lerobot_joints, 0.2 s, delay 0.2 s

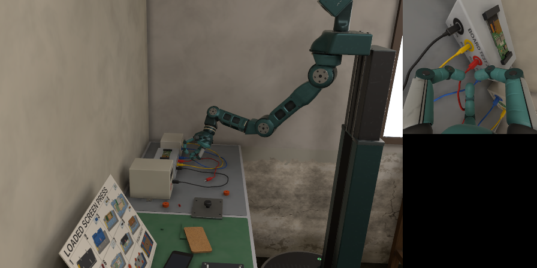R joints 22 34 67 38 -99 32, 645 -118 73, 63 1 -78, 41 -86 31, 21, tips 0 -19 137, 16 9 137, -16 9 137. Torso joints 668. Base. Camera 489 1626 791, 5 -94 -33, -100 -6 3
{"j1.pos": 22.2, "j2.pos": 34.1, "j3.pos": 67.3, "j4.pos": 37.8, "j5.pos": -99.4, "j6.pos": 31.7, "grip.pos": 14, "thumb_x.pos": 0.0, "thumb_y.pos": -18.8, "thumb_z.pos": 136.6, "index_x.pos": 16.2, "index_y.pos": 9.3, "index_z.pos": 136.9, "middle_x.pos": -16.2, "middle_y.pos": 9.4, "middle_z.pos": 136.7, "t1.pos": 667.7, "forward.pos": 0.0, "left.pos": 0.0, "turn_left.pos": 0.0}

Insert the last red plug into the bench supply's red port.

{"j1.pos": 22.2, "j2.pos": 34.0, "j3.pos": 66.9, "j4.pos": 37.8, "j5.pos": -99.0, "j6.pos": 31.4, "grip.pos": 14, "thumb_x.pos": 0.0, "thumb_y.pos": -19.5, "thumb_z.pos": 136.6, "index_x.pos": 16.2, "index_y.pos": 8.9, "index_z.pos": 137.0, "middle_x.pos": -16.1, "middle_y.pos": 8.9, "middle_z.pos": 136.5, "t1.pos": 685.3, "forward.pos": 0.0, "left.pos": 0.0, "turn_left.pos": 0.0}
